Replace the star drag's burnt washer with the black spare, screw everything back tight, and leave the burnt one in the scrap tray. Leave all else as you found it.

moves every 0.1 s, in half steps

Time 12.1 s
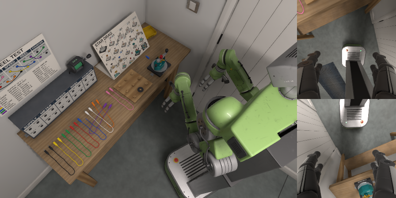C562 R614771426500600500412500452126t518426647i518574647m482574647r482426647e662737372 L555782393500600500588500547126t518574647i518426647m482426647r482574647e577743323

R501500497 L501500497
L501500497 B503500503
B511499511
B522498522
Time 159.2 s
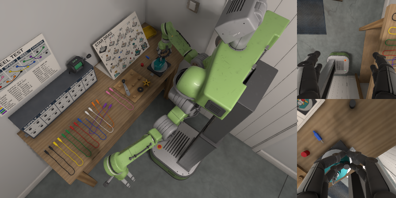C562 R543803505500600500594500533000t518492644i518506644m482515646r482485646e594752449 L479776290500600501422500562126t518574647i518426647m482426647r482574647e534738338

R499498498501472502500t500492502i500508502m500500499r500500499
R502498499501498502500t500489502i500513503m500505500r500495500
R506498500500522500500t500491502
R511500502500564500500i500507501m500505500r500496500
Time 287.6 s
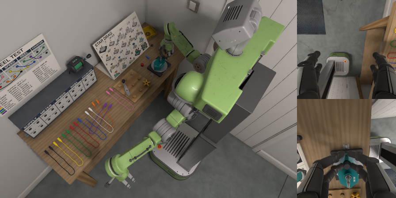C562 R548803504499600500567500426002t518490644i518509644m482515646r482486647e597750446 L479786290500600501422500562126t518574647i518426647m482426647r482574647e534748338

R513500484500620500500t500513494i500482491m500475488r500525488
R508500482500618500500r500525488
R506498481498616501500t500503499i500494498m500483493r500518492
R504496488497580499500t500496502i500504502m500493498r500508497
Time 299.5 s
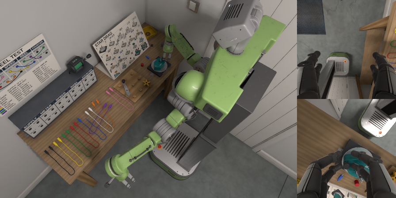C562 R549803501500600500496500400023t518480647i518519646m482519647r482481647e599755443 L479786290500600501422500562126t518574647i518426647m482426647r482574647e534748338

R500498517500392500500
R498500518500382500500
R493500515501382502500
R490498512503382501500
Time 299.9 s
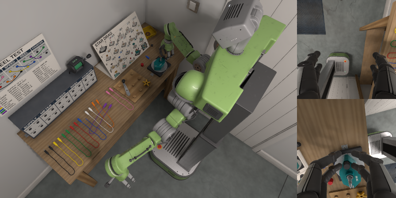C562 R547803504500600499573500431023t518481647i518520646m482520647r482480647e597751446 L479786290500600501422500562126t518574647i518426647m482426647r482574647e534748338

R489498510503382501500
R488498507501382502500
R484498502501380502500t500505500i500496500m500495500r500505500
R484498497501380502500
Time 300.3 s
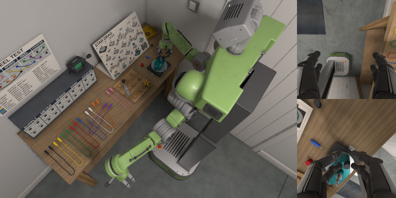C562 R544803505500600499599500511019t518483647i518518646m482518647r482482647e595748448 L479786290500600501422500562126t518574647i518426647m482426647r482574647e534748338

R489500498502404499500t500505500i500496500m500495500r500505500
R495500498500446500500t500505500i500496500m500495500r500505500
Ri500496501m500499500r500501500
R504498499501502502500i500496501
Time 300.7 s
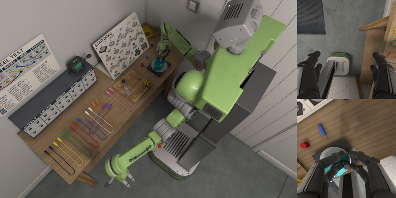C562 R542803505500600499590500544009t518489647i518514647m482516648r482485647e594746448 L479786290500600501422500562126t518574647i518426647m482426647r482574647e534748338

R507498502501534502500t500502499i500498499m500494498r500505498
R514500503500578500500t500506497i500492496m500487495r500512495
R520500501500608500500t500510495i500486493m500481492r500518492
R520498497500618500500t500510495i500485493m500479491r500521491
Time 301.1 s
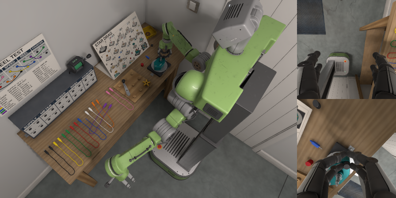C562 R545803505499600500599501487000t518494644i518506644m482514647r482486646e595748448 L479786290500600501422500562126t518574647i518426647m482426647r482574647e534748338

R519498495500618500500t500508496i500487494m500478490r500522490
R518498491498618501500t500502499i500497499m500487495r500514495
R515498488498620501500t500497501i500505501m500495498r500506498
R512498485497620499500t500496501r500506498
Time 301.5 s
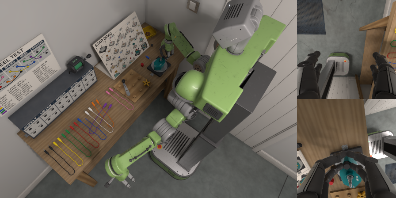C562 R548803503499600500554501416000t518493644i518508644m482515647r482485647e598752445 L479786290500600501422500562126t518574647i518426647m482426647r482574647e534748338

R508500482499618498500t500497501i500504501m500494498
R506500481499618498500t500504499i500495498m500486495r500514495
R503498484498596501500t500504499i500495498m500488495r500512495
R501500491498556501500t500498500i500501500m500495497r500506497
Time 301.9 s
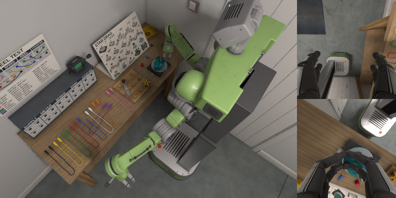C562 R549803500499600500483500401000t518494644i518507643m482514647r482485647e599756443 L479786290500600501422500562126t518574647i518426647m482426647r482574647e534748338

Rt500489502i500510502m500503499r500498499
R502498499500498500500t500487502i500512503m500505500r500495500
R502498506500466500500m500505501
R502498512500422500500t500496501m500504501
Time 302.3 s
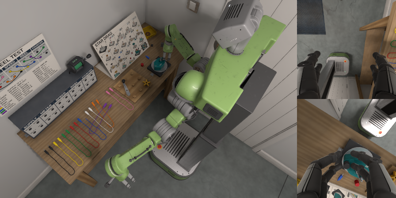C562 R549803501500600500496500400021t518481646i518518646m482519647r482481646e599756444 L479786290500600501422500562126t518574647i518426647m482426647r482574647e534748338

R502500516500392500500m500501500
R497500516500382500500
R493500515501380502500
R490498514501382502500
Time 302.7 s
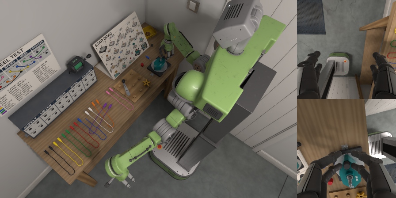C562 R547803504500600499573500431023t518481647i518519646m482519646r482480646e597752446 L479786290500600501422500562126t518574647i518426647m482426647r482574647e534748338

R489498510501382502500
R485498506503382501500
R484498502503380501500t500506500i500495500m500495500r500505500
R485498499501380502500
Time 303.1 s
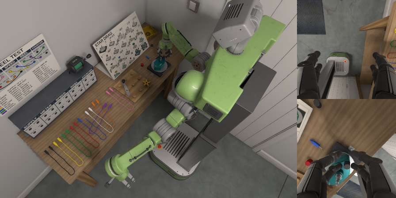C562 R544803505500600500600500500021t518482647i518519646m482519646r482481647e595749448 L479786290500600501422500562126t518574647i518426647m482426647r482574647e534748338

R489498498501404502500t500506500r500505500
R495498498501446502500t500504500i500495500m500499500r500505500
Rt500502499i500498499m500497499r500503499
R504500499500502500500t500506497i500491496m500489496r500510496
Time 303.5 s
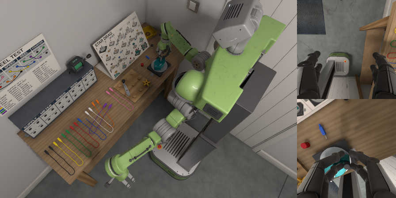C562 R542803505499600500589501545009t518488647i518513646m482516647r482485647e594747448 L479786290500600501422500562126t518574647i518426647m482426647r482574647e534748338

R509500501500534500500t500511494i500484492m500480491r500518491
R513500501500578500500t500514493i500480490m500475488r500524488
R520500501500608500500
R521498499500618500500t500504499i500495498m500485494r500514494
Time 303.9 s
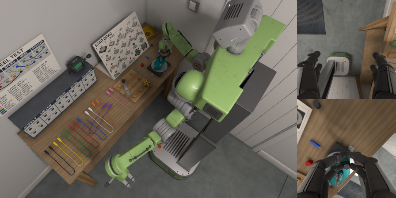C562 R545803505499600500599501488000t518494643i518505642m482514646r482486646e595749448 L479786290500600501422500562126t518574647i518426647m482426647r482574647e534748338

R519498495498620501500t500496502i500506503m500495499r500504499
R518498491498618501500t500495502i500507503m500496499r500503499
R515498488499618498500t500496501r500504499
R512500485499618498500t500504498i500495498m500487495r500513495
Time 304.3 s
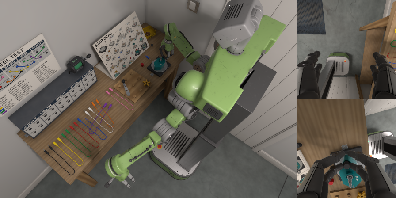C562 R548803503500600500555500416005t518489645i518511645m482515647r482485647e597753446 L479786290500600501421500562126t518574647i518426647m482426647r482574647e534748338

R509500484497620499500t500511494i500484492m500478490r500522490
R506500483498620501500t500513493i500481490m500476488r500524488
R503500486500596500500t500507496i500488494m500479490r500522490
R503498490500554500500t500498500i500499499m500489495r500511495
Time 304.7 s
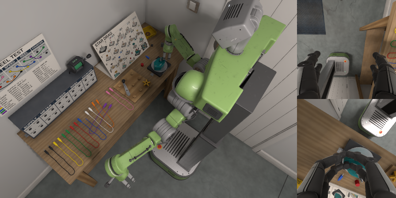C562 R549803500499600500488500401000t518494643i518505642m482514646r482486646e599757444 L479786290500600501422500562126t518574647i518426647m482426647r482574647e534748338

R502498495498522501500t500488503i500511503m500501499r500499499
Rt500486503i500516504m500506500r500495500
Ri500514504m500506501r500495501
R503498501500500500500m500505501r500496501
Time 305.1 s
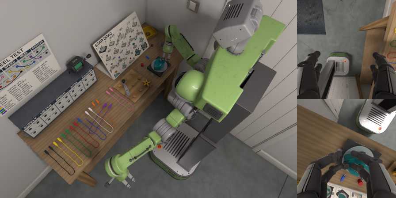C562 R549803500499600500478499402022t518480646i518519646m482519646r482481646e599758443 L479786290500600501422500562126t518574647i518426647m482426647r482574647e534748338

Rm500502501r500498501
R502500499500496500500
R503500501500490500500i500499500r500501500
R502500506500464500500t500501501
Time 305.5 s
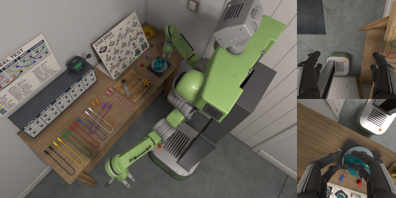C562 R549803500499600500484499401024t518480646i518520647m482520647r482480647e599757444 L479786290500600501422500562126t518574647i518426647m482426647r482574647e534748338

R502498512500424500500
R499500515500394500500
R495498517503382501500
R493498515503380501500
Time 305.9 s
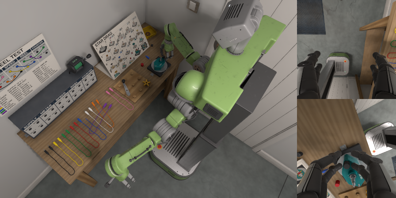C562 R548803503500600499547500412023t518480647i518519647m482520647r482481647e597754446 L479786290500600501422500562126t518574647i518426647m482426647r482574647e534748338

R492498514501382502500
R489500510500382500500
R486500507501382502500
R484498502501380502500t500506500i500495500m500494500r500506500
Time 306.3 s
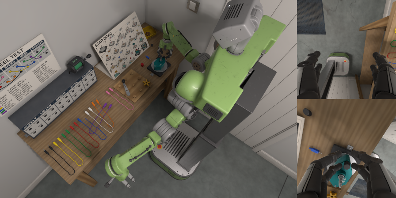C562 R545803505500600499598500478023t518481647i518519647m482520647r482481647e595751448 L479786290500600501422500562126t518574647i518426647m482426647r482574647e534748338

R484498497503380501500
R488498496503404501500t500506500i500495500m500494500r500506500
R495500498501446502500t500504500i500495500m500498500r500505500
Rt500504498i500494498m500492497r500507497
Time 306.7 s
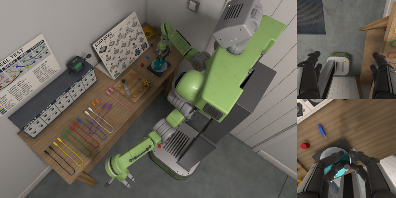C562 R542803505499600500590501544009t518488647i518513647m482516648r482485648e594748448 L479786290500600501422500562126t518574647i518426647m482426647r482574647e534748338

R504500500500502500500t500509495i500487494m500484493r500515493
R509498501500534500500t500501500i500499500m500494499r500504499
R514498503500578500500
R520498501500608500500m500494499r500504499
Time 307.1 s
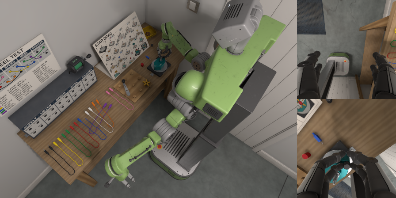C562 R544803505500600500600500509004t518490646i518510646m482515648r482485648e595749448 L479786290500600501422500562126t518574647i518426647m482426647r482574647e534748338

R520500497498618501500m500492498r500506498
R519500493498618501500t500499500m500492498r500507498
R518500491499618498500m500491498r500508498
R515500488499620498500m500491497r500509498
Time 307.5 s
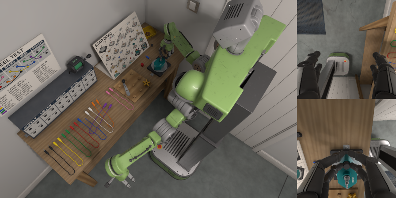C562 R547803504499600500579500438006t518489647i518511646m482514648r482485648e597753446 L479786290500600501422500562126t518574647i518426647m482426647r482574647e534748338

R512500485500620500500m500490497
R509500484498618501500m500490496r500510497
R506500483497618499500m500489496r500511496
R503500484497596499500t500495500i500506500m500495496r500505496
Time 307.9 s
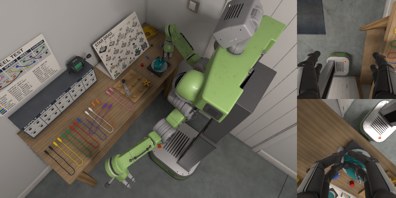C562 R549803501499600500494500400006t518489647i518511646m482514648r482485648e598757444 L479786290500600501422500562126t518574647i518426647m482426647r482574647e534748338

R501500491500556500500t500492500i500509500m500499496r500502496
Rm500500496r500501496
R502498499500498500500m500500497r500501497
R502498506500466500500m500500498r500500498
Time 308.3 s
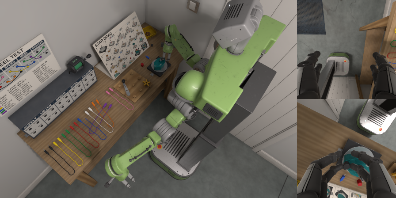C562 R549803500500600500483500401022t518481647i518519646m482516644r482484645e599758444 L479786290500600501422500562126t518574647i518426647m482426647r482574647e534748338

R502498512500422500500m500501499r500499499
R499498515500392500500m500502500r500499500
R497500516500382500500m500502501r500498501
R493500515501380502500m500502502r500498502
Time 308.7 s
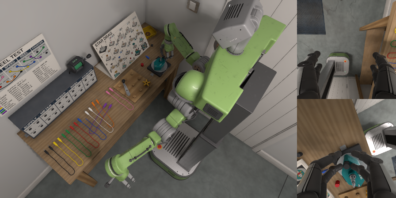C562 R548803503500600499556499417023t518481647i518520646m482518645r482482645e597755446 L479786290500600501422500562126t518574647i518426647m482426647r482574647e534748338

R490498514501382502500m500502502r500498502
R489498510503382501500
R487498505503382501500
R485500501501380502500t500505500i500495500m500496500r500504500
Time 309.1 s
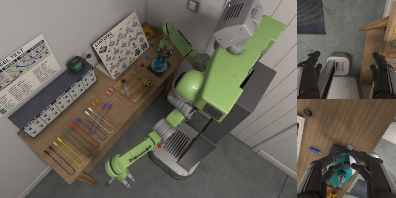C562 R545803505500600500599500489023t518481647i518520646m482519646r482481646e595751448 L479786290500600501422500562126t518574647i518426647m482426647r482574647e534748338

R485498499500380500500r500505500
R489498498500404500500t500505500e494478502 Le500502500
R495498498501446502500t500505500i500495500m500496500r500505500e499486498
R499500498t500501500i500499500m500499500r500501500
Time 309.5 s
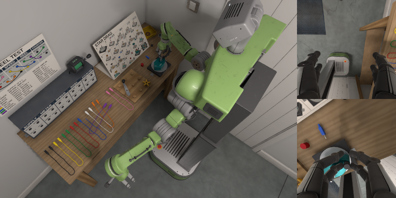C562 R542803505500600499590501545010t518488647i518514647m482516647r482485647e594748448 L479786290500600500422500562126t518574647i518426647m482426647r482574647e534748338

R502500499501502502500t500504498i500494498m500493498r500507497
R507500502500534500500t500508496i500487494m500485494r500515493
R514500503500578500500t500514493i500479489m500477489r500523489
R518498502500608500500t500512494i500482491m500477489r500523489
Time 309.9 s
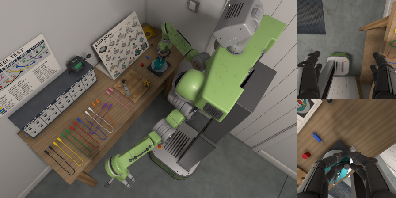C562 R544803505499600500600501509000t518494644i518505642m482514646r482486646e595749448 L479786290500600501422500562126t518574647i518426647m482426647r482574647e534749338

R521498499500618500500t500506497i500490496m500481492r500519492
R519498495500620500500t500499501i500501501m500491497r500509497
R518498491500618500500t500494502i500507503m500497499r500503499
R517498487497618499500i500507502
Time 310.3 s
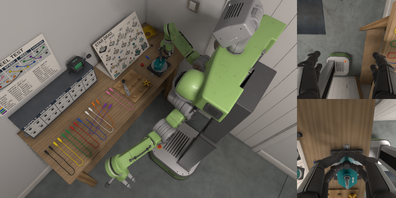C562 R547803504499600500572501430002t518490645i518508644m482515646r482485646e597753446 L479786290500600501422500562126t518574647i518426647m482426647r482574647e534748338

R514500486497618499500t500499500i500502500m500493498r500508497
R509500484498620501500t500508496i500490495m500484493r500518492
R506500481500620500500t500514493i500481490m500477489r500525488
R503500484499596498500t500510495i500486493m500480490r500521490
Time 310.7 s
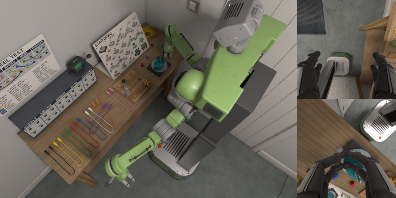C562 R549803501499600500494500400000t518494643i518505642m482514646r482486646e599757444 L479786290500600501422500562126t518574647i518426647m482426647r482574647e534749338

R503498490497556499500t500499500i500499499m500490496r500511495
R503498497t500489503i500512504m500501500r500499500
R503498501500496500500t500486503i500516504m500506501r500495500
R504498505500464500500t500489503i500514504m500506501r500495501
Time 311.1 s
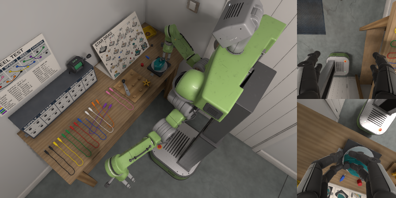C562 R549803500500600500483500401017t518483646i518516645m482517646r482483646e598758444 L479786290500600501422500562126t518574647i518426647m482426647r482574647e534749338

R502500510500422500500m500505501r500495501
R499500515501392502500m500502501r500498501
R495500517501382502500
R494500517501382502500t500501500i500499500m500499500r500501500
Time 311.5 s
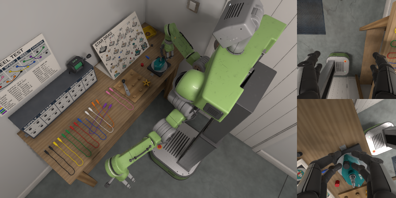C562 R548803503500600499556500417024t518480647i518520646m482520647r482480647e597755445 L479786290500600501422500562126t518574647i518426647m482426647r482574647e534749338

R490498514503382501500i500499500
R489498510503382501500
R487498505500382500500
R485498501500380500500t500505500i500495500m500494500r500506500
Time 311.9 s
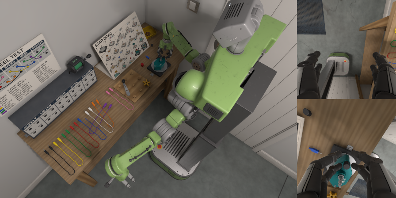C562 R545803505500600499599500489022t518481647i518519646m482520647r482481647e595751448 L479786290500600501422500562126t518574647i518426647m482426647r482574647e534749338

R484498497501380502500
R489498498501404502500t500505500m500494500r500506500
R493498498501444502500t500505500i500495500m500499499r500505499
R499500498501478502500t500502499i500498499m500495498r500505498
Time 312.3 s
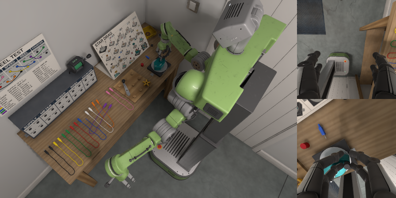C562 R542803505500600499590500544011t518487647i518514646m482516648r482485648e594748448 L479786290500600501422500562126t518574647i518426647m482426647r482574647e534749338

R502500499t500506497i500491496m500487495r500512495
Rt500510495i500484492m500479491r500520491
Rt500514493i500480490m500473487r500525487
Rt500510495r500525487
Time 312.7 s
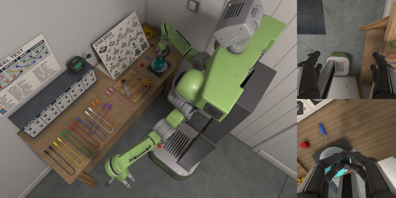C562 R542803505499600499589501546000t518494643i518505642m482515647r482487646e594748448 L479786290500600501422500562126t518574647i518426647m482426647r482574647e534749338

R503498501500504500500t500502499i500496499m500484494r500515494
R504498500500508500500t500495502i500507503m500494498r500505498
R507498502500534500500t500494502e504496499 Le500502500
R513498501500578500500t500496501m500494498
